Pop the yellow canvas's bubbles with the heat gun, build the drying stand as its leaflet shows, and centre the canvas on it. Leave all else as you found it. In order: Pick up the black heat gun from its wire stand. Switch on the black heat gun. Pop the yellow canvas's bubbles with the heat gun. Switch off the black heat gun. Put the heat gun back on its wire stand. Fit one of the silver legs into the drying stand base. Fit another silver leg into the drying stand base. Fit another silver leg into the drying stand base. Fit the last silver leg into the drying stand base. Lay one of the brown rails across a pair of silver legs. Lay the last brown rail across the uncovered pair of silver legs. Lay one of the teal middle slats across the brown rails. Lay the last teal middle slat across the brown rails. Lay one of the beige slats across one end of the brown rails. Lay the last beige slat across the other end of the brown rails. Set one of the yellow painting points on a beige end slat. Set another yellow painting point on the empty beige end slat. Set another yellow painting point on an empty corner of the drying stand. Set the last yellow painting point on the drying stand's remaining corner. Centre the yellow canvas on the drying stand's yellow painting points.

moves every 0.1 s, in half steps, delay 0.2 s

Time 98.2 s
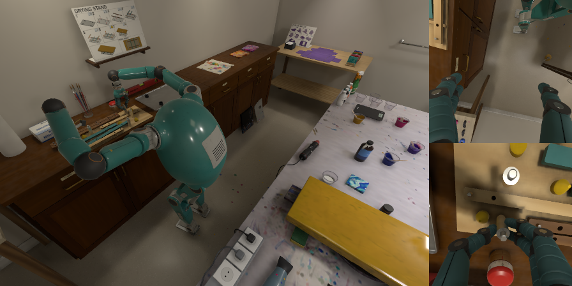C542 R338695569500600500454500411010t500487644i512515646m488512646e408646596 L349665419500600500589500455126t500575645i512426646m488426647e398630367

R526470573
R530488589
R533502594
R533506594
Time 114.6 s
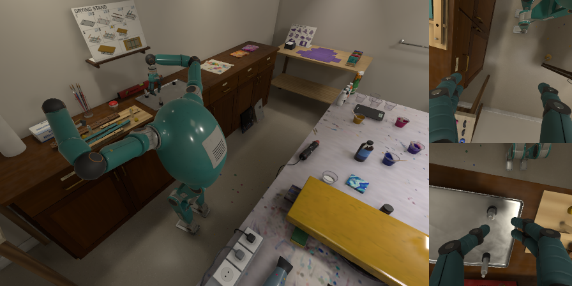C542 R389685594498600495455495411036t500473646i512526647m488526646e457640621 L349665419500600500589500455126t500575645i512426646m488426647e398630367

R434506429
R432506428502500501500
R432506428504500501500
R434506429504500501500e417496455
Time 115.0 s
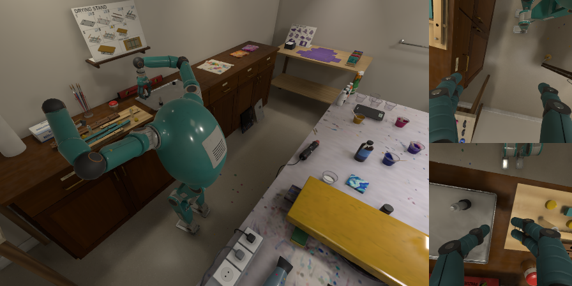C542 R372685576500600497455497411036t500473646i512526647m488526646e436641615 L349665419500600500589500455126t500575645i512426646m488426647e398630367

R434506429502500501500e419494448
R440504437502500501500e429496448
R452504448502500501500
R469504467
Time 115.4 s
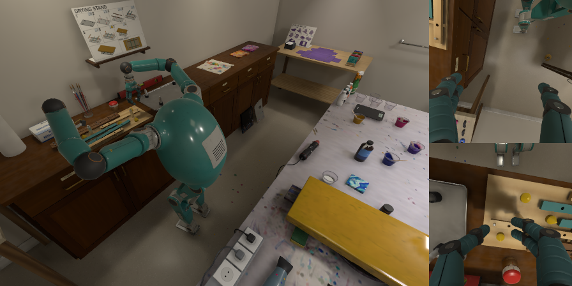C542 R359686562500600499455499411036t500473645i512526647m488526646e418640604 L349665419500600500589500455126t500575645i512426646m488426647e398629367

R487502486
hold
hold
hold
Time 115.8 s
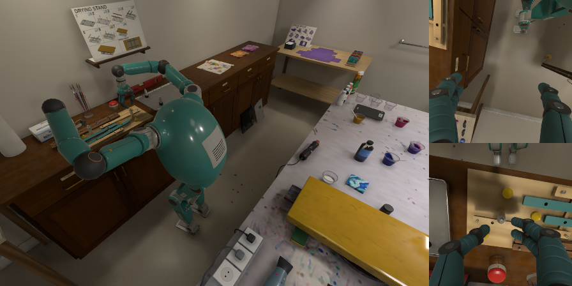C542 R354687556500600500455500411036t500473645i512526647m488526646e413640600 L349665419500600500589500455126t500575645i512426646m488426647e398629367

hold
R500522500
R500542500
R500548500
